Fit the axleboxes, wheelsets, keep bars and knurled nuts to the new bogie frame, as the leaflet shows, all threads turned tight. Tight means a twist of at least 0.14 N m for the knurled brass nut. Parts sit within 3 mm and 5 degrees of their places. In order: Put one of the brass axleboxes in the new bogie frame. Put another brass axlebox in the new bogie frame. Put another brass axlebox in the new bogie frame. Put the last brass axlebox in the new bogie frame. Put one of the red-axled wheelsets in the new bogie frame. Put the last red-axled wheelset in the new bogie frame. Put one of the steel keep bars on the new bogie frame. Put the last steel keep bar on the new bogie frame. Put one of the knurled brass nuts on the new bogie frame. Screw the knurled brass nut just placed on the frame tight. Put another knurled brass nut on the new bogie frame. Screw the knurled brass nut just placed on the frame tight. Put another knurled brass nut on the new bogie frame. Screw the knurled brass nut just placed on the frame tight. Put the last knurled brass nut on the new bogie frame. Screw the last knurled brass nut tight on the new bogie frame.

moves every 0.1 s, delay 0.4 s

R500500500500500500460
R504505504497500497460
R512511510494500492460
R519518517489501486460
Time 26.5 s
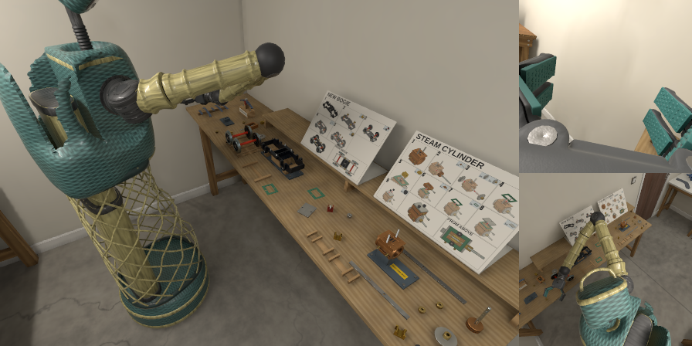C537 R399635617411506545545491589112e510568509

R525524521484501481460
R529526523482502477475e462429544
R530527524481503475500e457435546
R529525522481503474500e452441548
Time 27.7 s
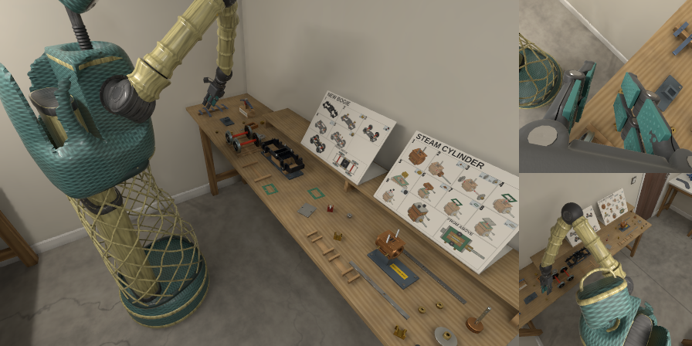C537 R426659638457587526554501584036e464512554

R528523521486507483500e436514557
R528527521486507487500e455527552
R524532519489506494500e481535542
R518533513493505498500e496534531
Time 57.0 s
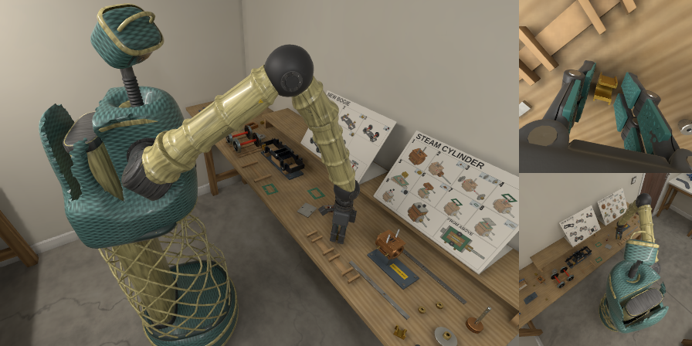C537 R574714435500600500537500593036e520550418

hold
Re500501495
Re501502486
Re501503480
Re501505477
Re501506476
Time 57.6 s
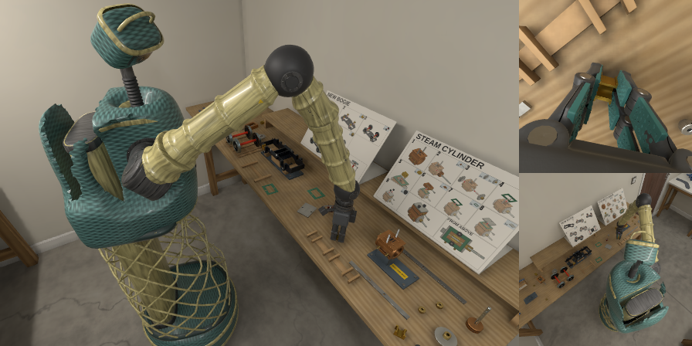C537 R574715435500600500537500593020e520550417

Re501507475
Re501508474
Re500509473
R499501500e500510473
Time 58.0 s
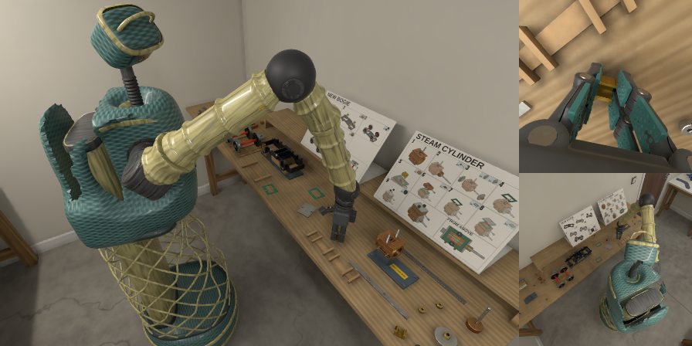C537 R574714435500600500537500593020e521552407

R499501500e500512471
Re500514470
R500498501e499512472
R500488501e494502480
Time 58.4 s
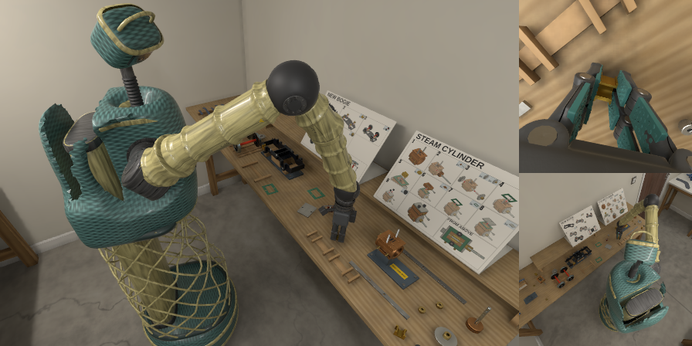C537 R574714435500600500537500593020e521556396

R499475500500501499500e488488488
R497462503500503497500
R497454508501504493500
R495453515502505488500e469454519
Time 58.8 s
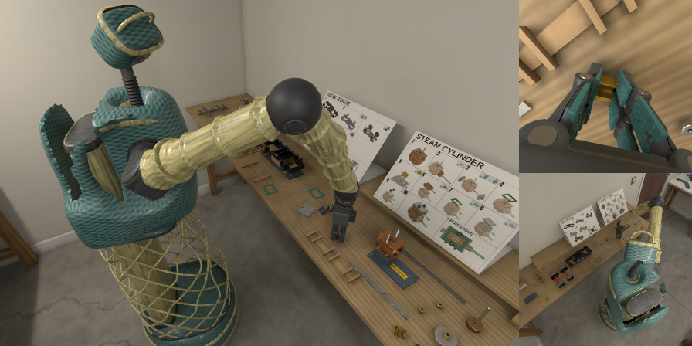C537 R574713435500600500537500593020e520559384

R492456521502506485500e466449535
R489461529504507484500e466449552
R485467538505507486500e468456558
R482476544505507491500e474468555
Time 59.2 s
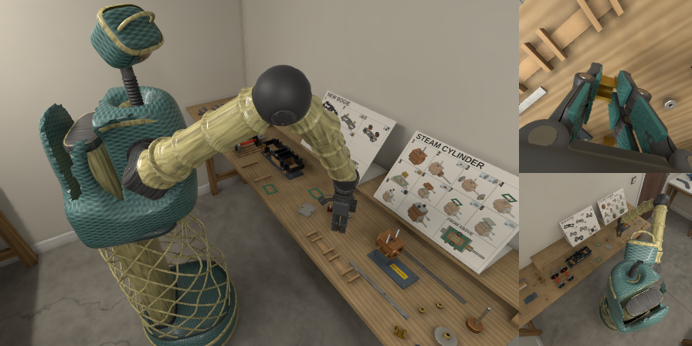C537 R573696437508600501541495591020e509544386

R480484547506507497500e480479548
R479490548507507500500e486487540
R479494549507507501500e491492533
R479497550506507502500e493495533
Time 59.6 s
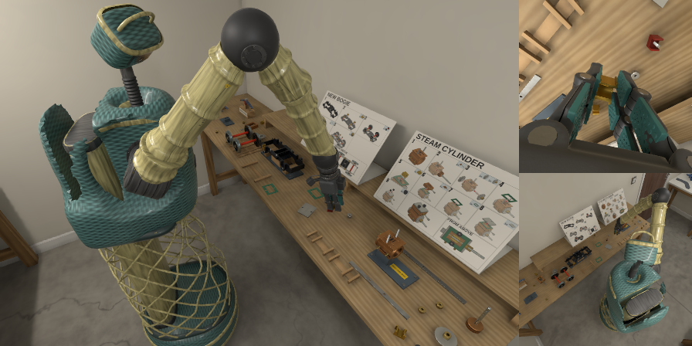C537 R567681452530595505548480586020e495525411

R478500551506507503500e493498534
R478500551507508503500e493499533
R478500550507508503500e493499530
R478500550506507503500e493500529
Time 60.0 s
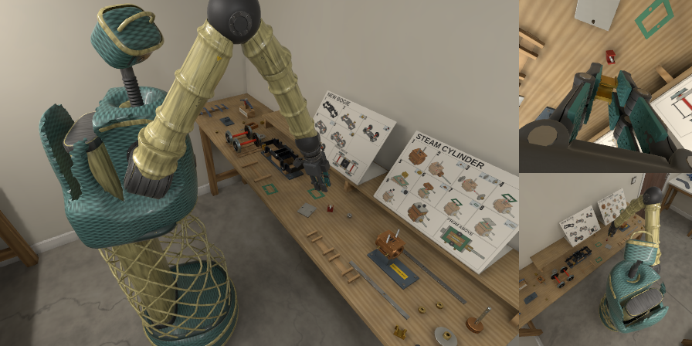C537 R557677473531594511557472577020e489520429

R478500550506507503500e494502527
R478500550505507504500e497503523
R478500550504507506500e503506516
R478500549500507510500e517513503
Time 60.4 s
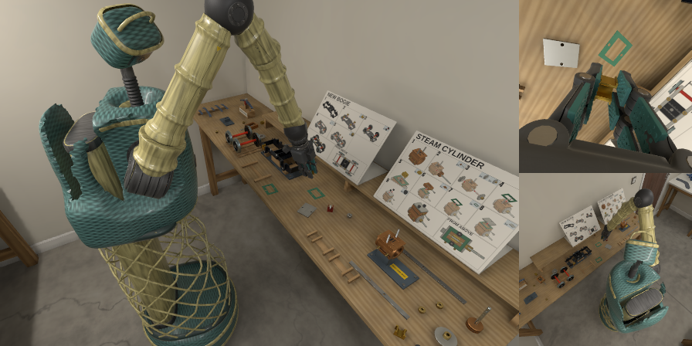C537 R547677495529595515567469567020e485519445

R479501547496506513500e529519497
R480505544493506514500e532525505
R481510542492506514500e529528518
R484521535492506511500e523530528
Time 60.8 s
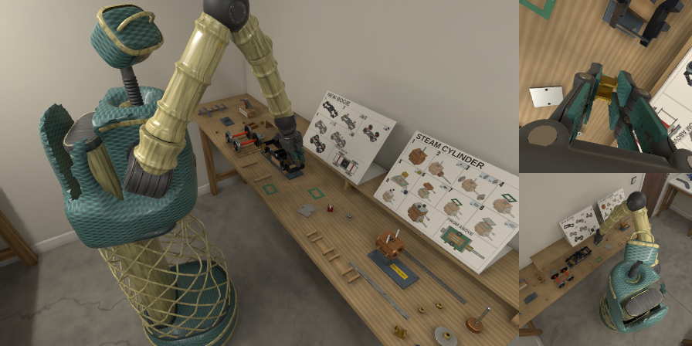C537 R537677517523596517577471557020e486522453

R488529525494505507500
R493530512497503504500
R498523503
R500512499
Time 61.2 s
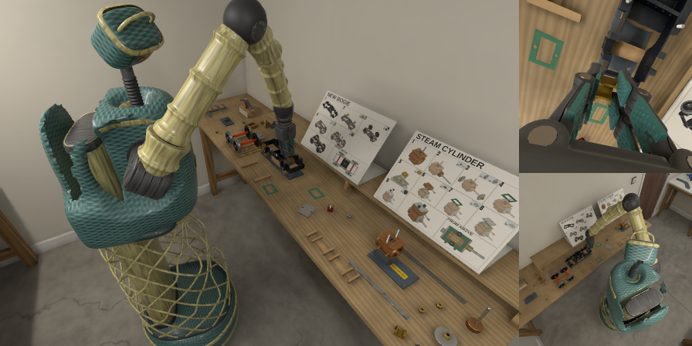C537 R528680536505600504586494551020e498534461

hold
hold
hold
R502500501
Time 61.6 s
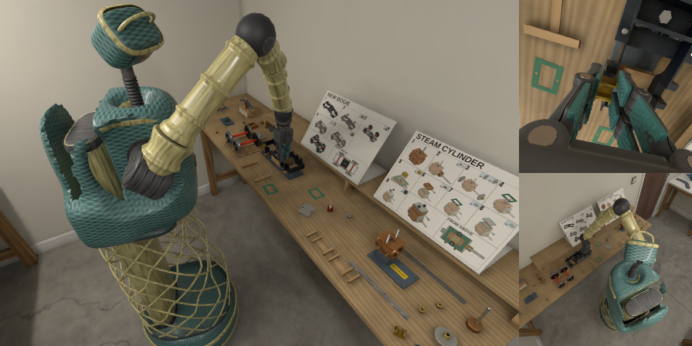C537 R525692540499600500588501548020e501541469

R502501502
R502503501
R501504500
R500505500
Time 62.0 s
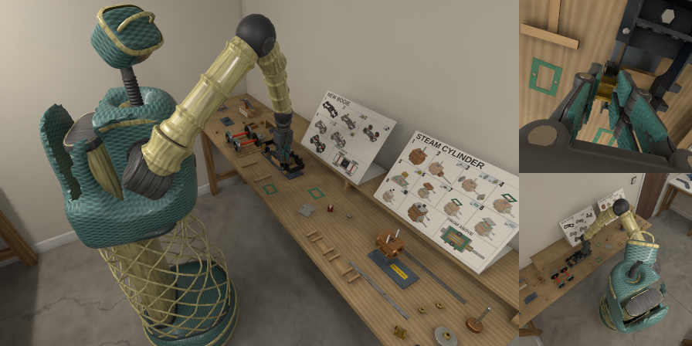C537 R525692540499600500588501548020e501541469

R499505500
R499506500
R500508500
R500509501
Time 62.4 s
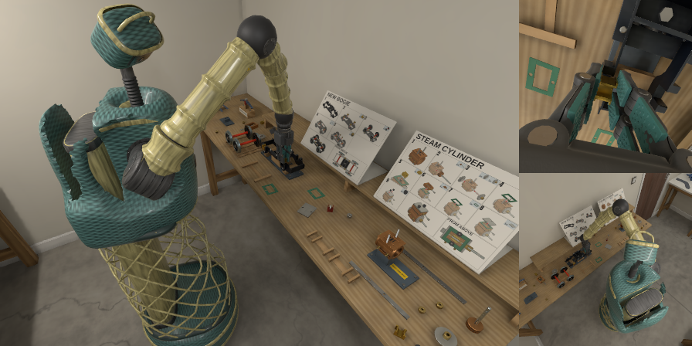C537 R526693541499600500588501548020e501542470

R499509501e504505502
R499507500
R499505500
R499503501
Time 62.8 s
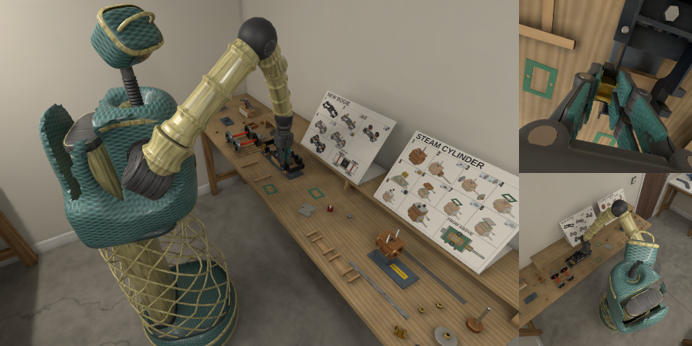C537 R526697541499600500588501548020e502544472

hold
hold
R499500500501500500515
hold
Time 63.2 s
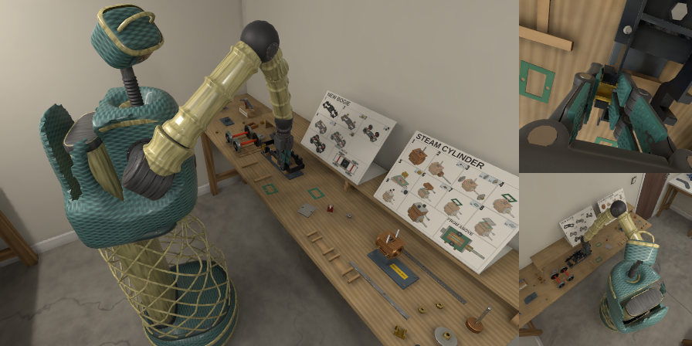C537 R526699541499600500588501548020e503546473

hold
hold
R501500500
hold
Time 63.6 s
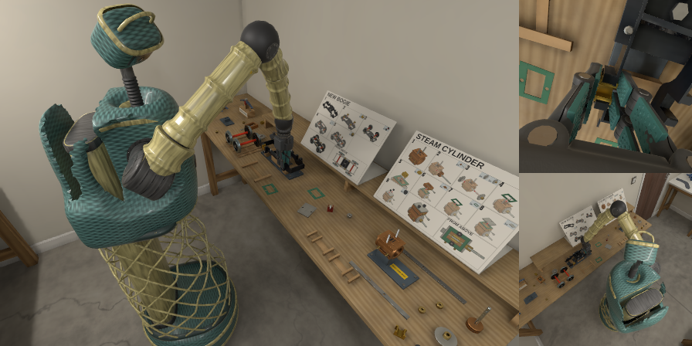C537 R526700541499600501588500548035e503546472

hold
hold
R499488500500500500494
R500475500
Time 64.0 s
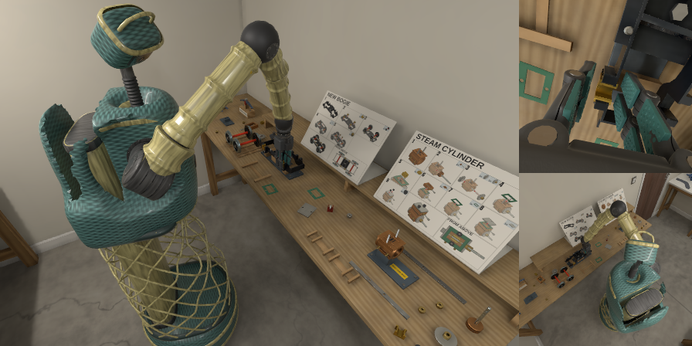C537 R526700541499600501588500548036e503546472

R502464497501498498500e490478480
R506458493503496496500e487473472
R513460484507495492500e482469467
R521466476509495489500e478469467
R526475469509494487500e477472474
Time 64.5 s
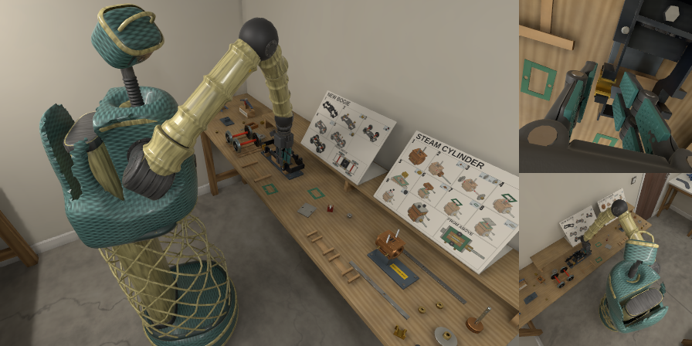C537 R526692541500600501588500548030e501540467

R529484465508494486500e477477482
R532492462504494488500e485485486
R533496460500493491500
R534499458497493494500
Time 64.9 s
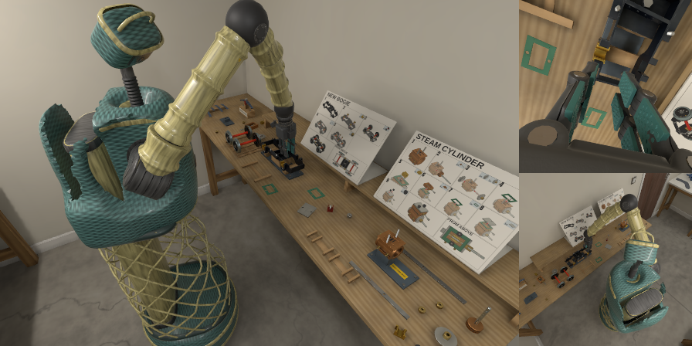C537 R534676533513598513582482554030e492526454

R535500457495493495500
R534500457495493496500e514505469
R533500459495493497500e516507465
R533500458494493497500e515508466
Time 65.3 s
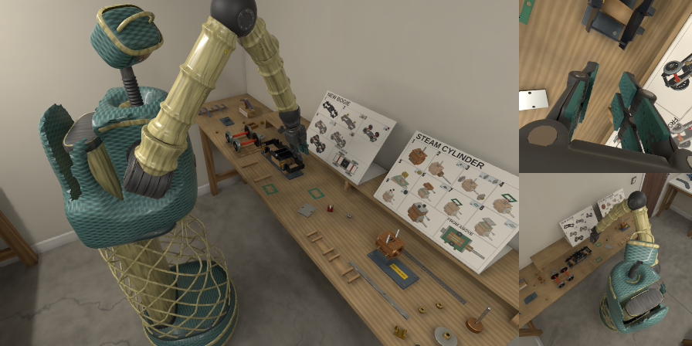C537 R548673516527594520572467561030e490523445

R533501459494493497500e514509467
R533500460494493497500e513510467
R532500459494493497500e512511466
R533499459494493497500e511512466
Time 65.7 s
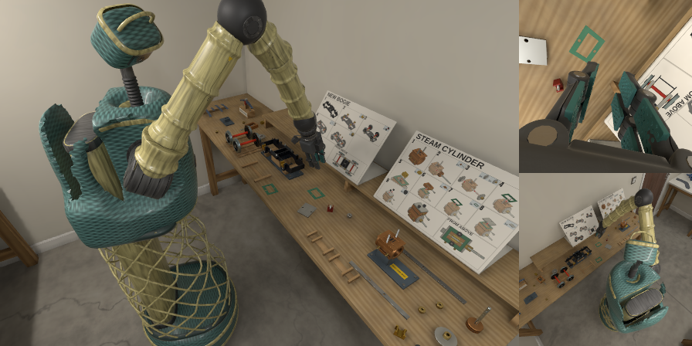C537 R563673497530594517563467571030e497526429

R533500458494493497500e510513466
R533500459494493498500e509514467
R533500459494493498500e509516467
R533499460494494499500e510519464
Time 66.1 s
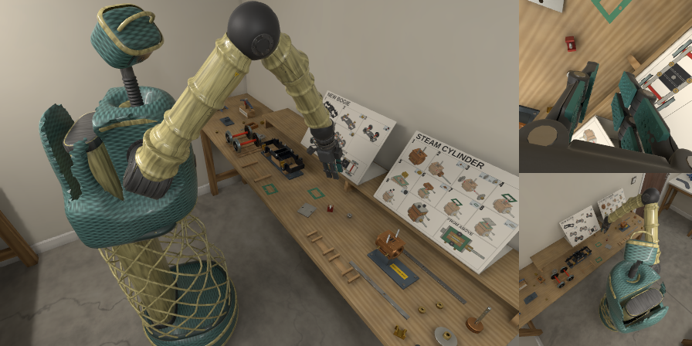C537 R578673479533594512553471580030e503531413

R532500460494494502500
R531502460494494508500
R529504461495494513500
R527508465496494516500e522542473
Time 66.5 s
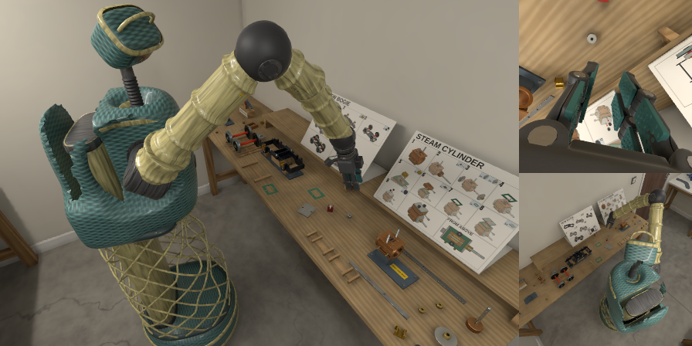C537 R594673461534594508542477588030e508539396

R524515468496495516500e524543485
R519529476497495514500e525542496
R514540484498495511500e525541503
R507545491499497506500
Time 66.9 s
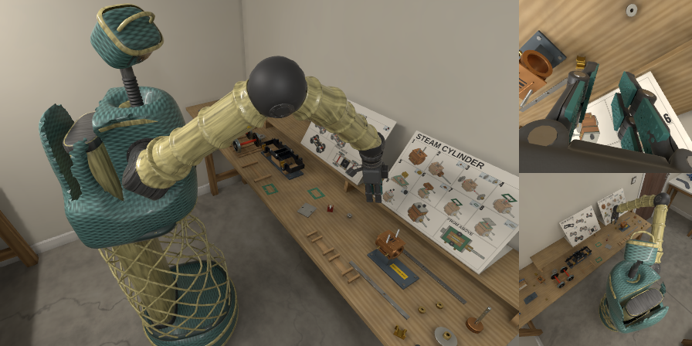C537 R608674443520598503536490593030e516555381

R502543498500499501500
R499534501
R498524502
R499512502
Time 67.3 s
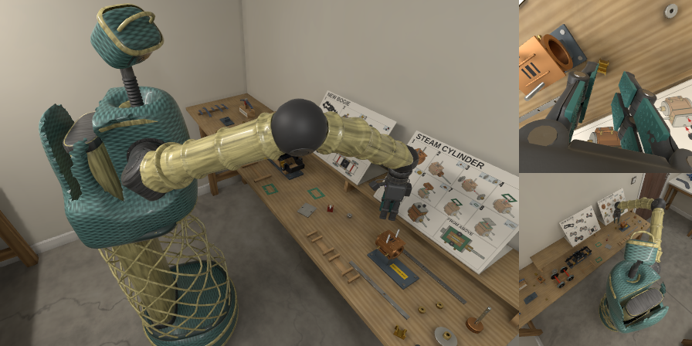C537 R616688433500600500530500595030e526573381

hold
R500499501
hold
hold
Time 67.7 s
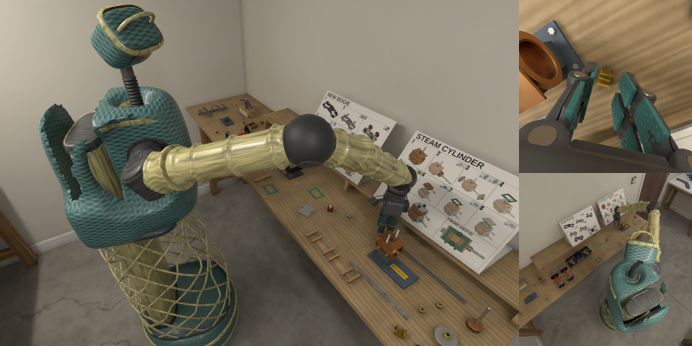C537 R616702433499600500529500596030e529578383

hold
hold
hold
R499499501
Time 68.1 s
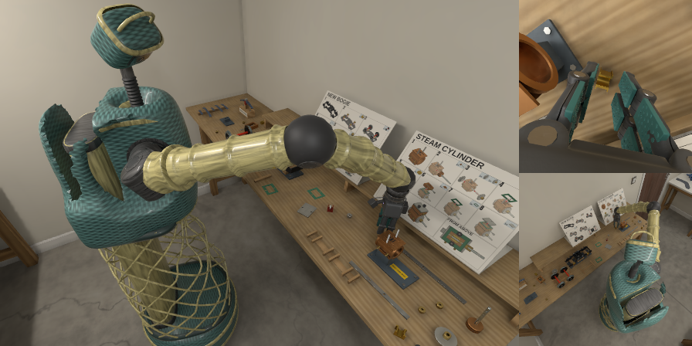C537 R616703433500600500529500596030e529578383

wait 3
R499508499e502507497
R499518500
R500522501
R500520502
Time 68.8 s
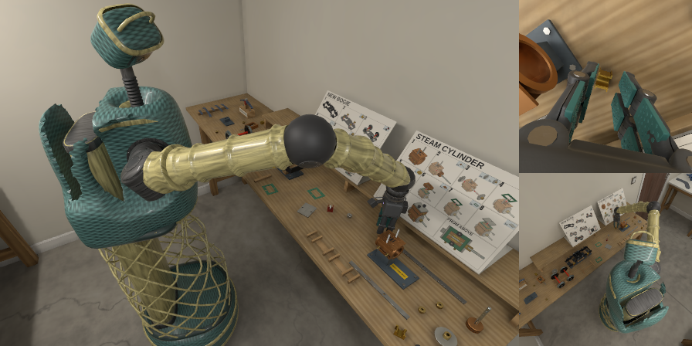C537 R616702433500600500529500596030e529578383

R499516500
R499512499
R500506501
hold
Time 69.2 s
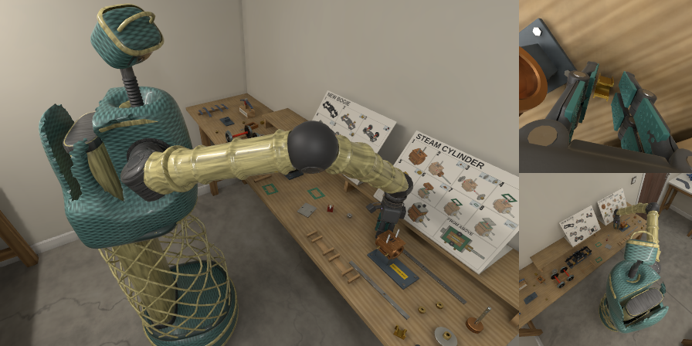C537 R616711434500600500529500596030e532583384

hold
hold
R499499501500500500470
hold
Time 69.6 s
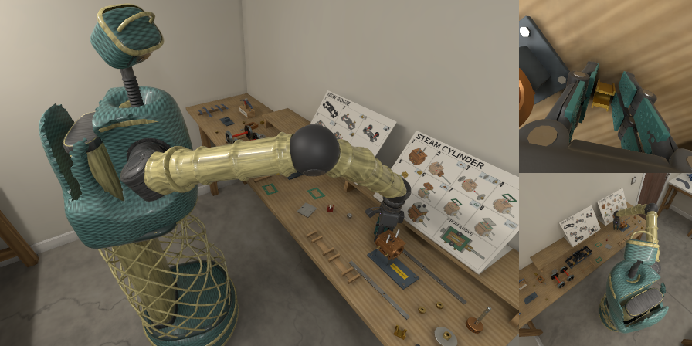C537 R616715433500600500530500596030e533585385

hold
R500499500
hold
hold
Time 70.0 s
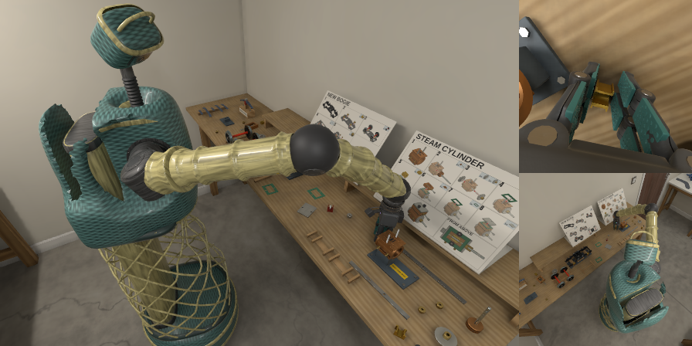C537 R616714434500600500530500596020e533584385

hold
R500488501
R499474501500500499500e493486494
R498460503500502496500e487474492
R496454506500504492500e482464494
R494454512501505487500
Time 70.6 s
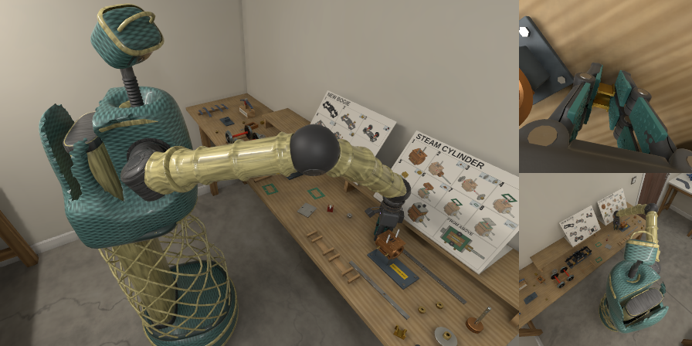C537 R616713434500600500530500596020e532583385

R491458518502505484500
R487463525503505483500
R483468531504506485500e476451527
R478475539505507490500e480459534
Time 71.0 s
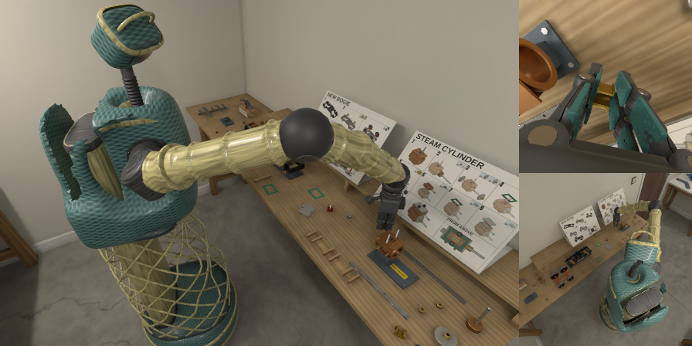C537 R614694436512599501534495594020e524568382

R476481545505507495500e484467537
R475488546505506498500e489476536
R474493548506506501500e492483533
R473497548506507502500e494487533
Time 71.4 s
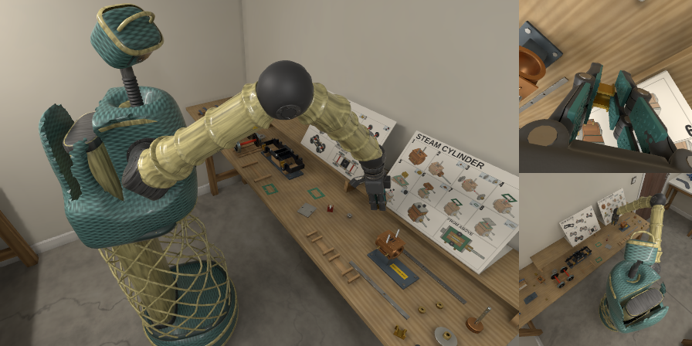C537 R607680450534594505540480589020e514547393

R473499549506507502500e494489535
R473500549506507502500e494490537
R473500549506507502500e493491536
R473499549506507503500e492492536
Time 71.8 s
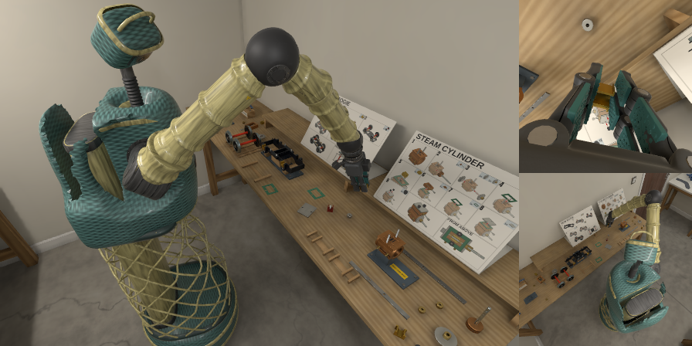C537 R595677470535593509549473583020e510538410

R473499548506507503500e491494535
R473499548506507503500e491495534
R473500547506507503500e491496534
R473500548506507503500e490497534
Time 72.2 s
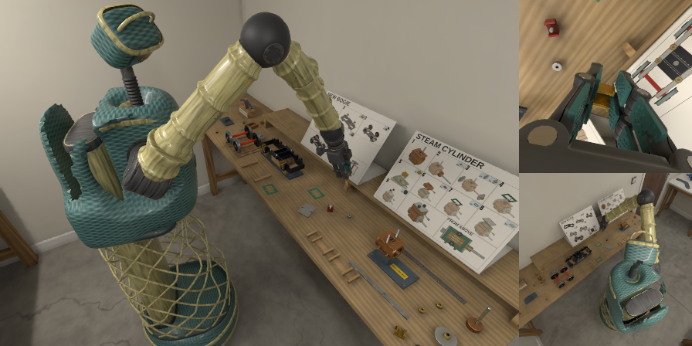C537 R582677492533594513559469574020e506534428

R473500548505506503500e490498532
R473499548505506504500e493500528
R473500547503507505500e497504523
R473501546499506509500
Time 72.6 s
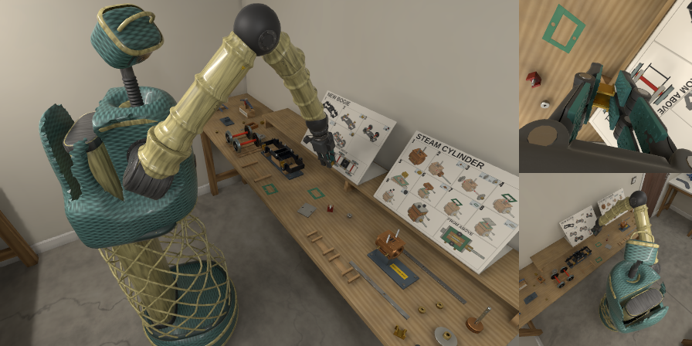C537 R570677513530594518569466564020e501531444

R474501544496506514500
R476503542493506516500
R477509539491505515500e517528525
R480519534492505512500e515530531
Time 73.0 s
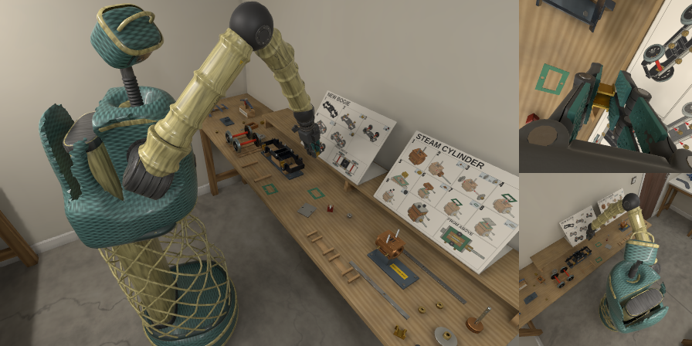C537 R557677534524596517578471556020e500534455

R485528525493505508500e512529531
R491530514496503504500e509524523
R497525504
R499513500
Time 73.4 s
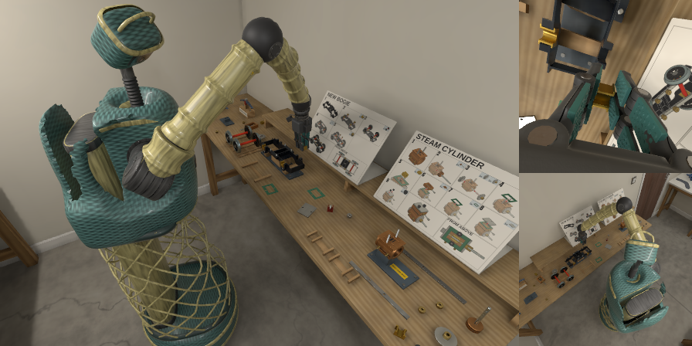C537 R547681551503600504586495550020e507545466

hold
hold
hold
hold
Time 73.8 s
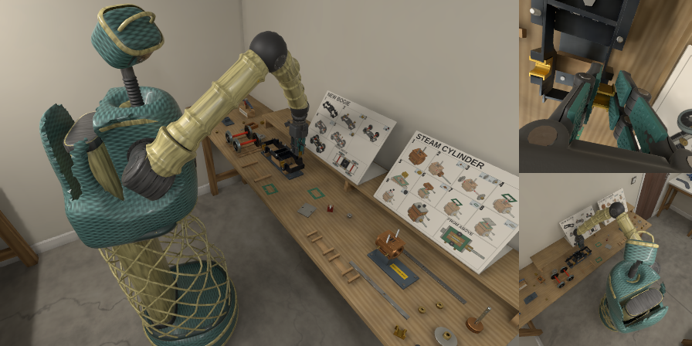C537 R545692554500600500588500548020e509553473

hold
R501500498
hold
hold
hold
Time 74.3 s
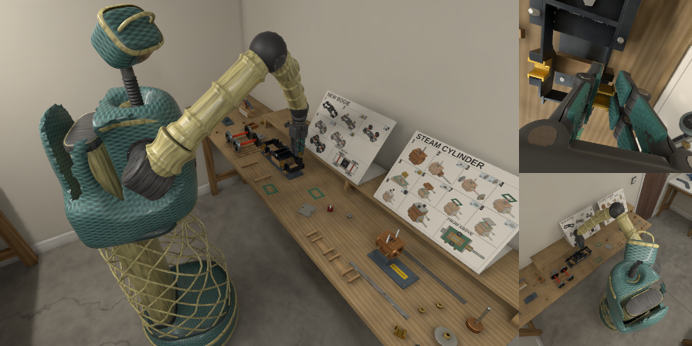C537 R545692554500600500588500548020e509553473

R500501501
R500502501
R501504501
R500504500
R499504500
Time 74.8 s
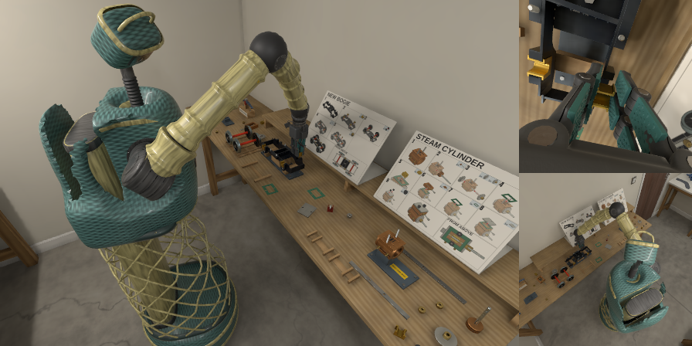C537 R545692554500600500588500548020e509553473

R499505500
R500507501
R500508500
R500510500
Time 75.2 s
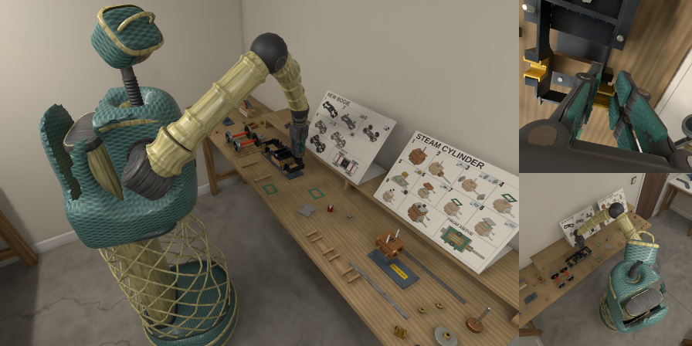C537 R545694554500600500588500548020e510554474

R500509500
R500507500
R500505499
R500503500
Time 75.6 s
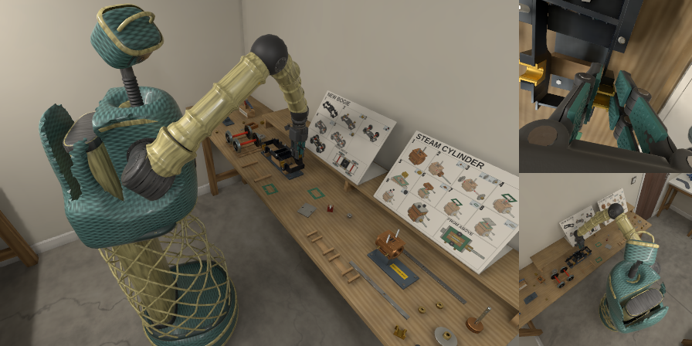C537 R545697554500600500588500548020e510556475

hold
hold
hold
hold
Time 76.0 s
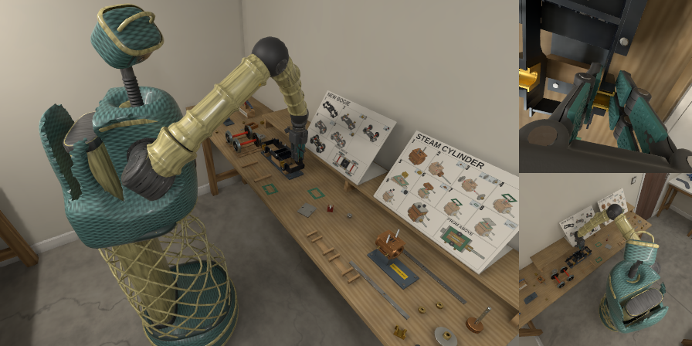C537 R545700554500600500588500548020e511557476

R500500500500500500516
hold
hold
hold
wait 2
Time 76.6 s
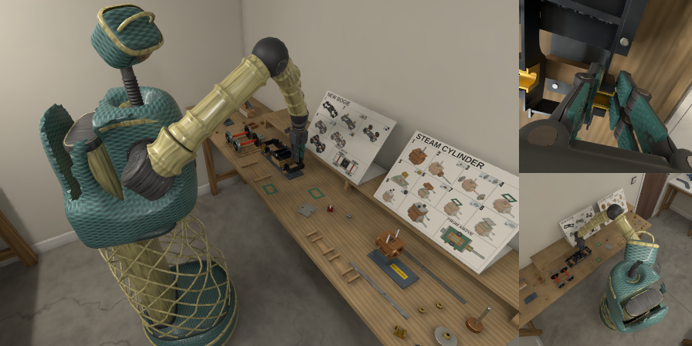C537 R545700554500600500588500548035e511557476

R500488500e499494493
R500474499e496486488
R501462496501500499500e491477483
R502458490503499497500e488471477
R506464477506498493500e485464468
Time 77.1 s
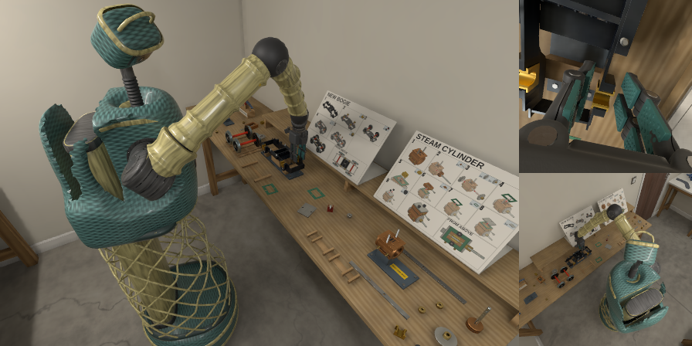C537 R545698554500600500588500548036e511556475

R510475463509497489500e481462465
R512486454510497486500e476464471
R513494451509497485500
R513498450506497488500
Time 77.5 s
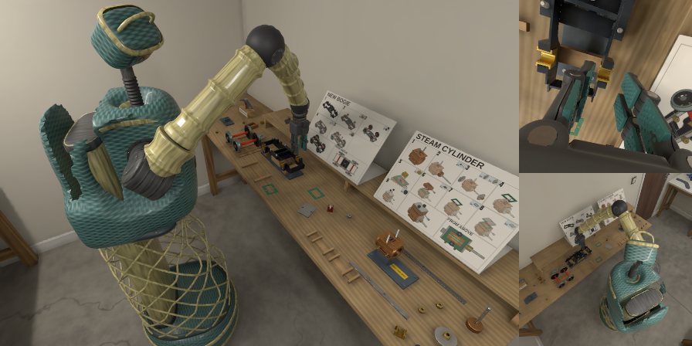C537 R547682549506600505587492549037e505544465

R513499449502498492500
R514499446499498495500e492488481
R514499445496497497500e500492474
R513500446495497498500e502495473
